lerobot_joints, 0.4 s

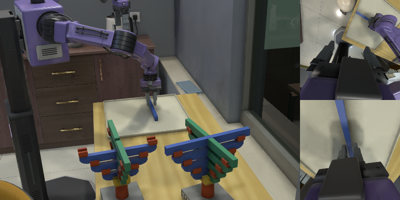R joints 81 45 67 94 -79 -72 -2, 489 -218 39, 0 0 -100, 97 -26 0, 24. L joints 131 8 71 90 102 97 -137, 421 -54 402, 0 0 -100, 0 -100 0, 94. Torso joints 806. Base. Camera -190 -1789 772, 36 85 -39, 91 -41 -4
{"right_j1.pos": 80.8, "right_j2.pos": 44.7, "right_j3.pos": 66.7, "right_j4.pos": 93.6, "right_j5.pos": -79.5, "right_j6.pos": -71.8, "right_j7.pos": -2.5, "right_grip.pos": 25, "left_j1.pos": 131.0, "left_j2.pos": 7.6, "left_j3.pos": 71.3, "left_j4.pos": 89.8, "left_j5.pos": 101.7, "left_j6.pos": 96.9, "left_j7.pos": -137.5, "left_grip.pos": 100, "t1.pos": 805.6, "forward.pos": 0.0, "left.pos": 0.0, "turn_left.pos": 0.0}

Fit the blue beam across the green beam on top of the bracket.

{"right_j1.pos": 80.2, "right_j2.pos": 44.4, "right_j3.pos": 66.4, "right_j4.pos": 92.9, "right_j5.pos": -80.1, "right_j6.pos": -70.8, "right_j7.pos": -2.9, "right_grip.pos": 25, "left_j1.pos": 131.0, "left_j2.pos": 7.5, "left_j3.pos": 71.3, "left_j4.pos": 89.8, "left_j5.pos": 101.7, "left_j6.pos": 96.9, "left_j7.pos": -137.5, "left_grip.pos": 100, "t1.pos": 805.6, "forward.pos": 0.0, "left.pos": 0.0, "turn_left.pos": 0.0}
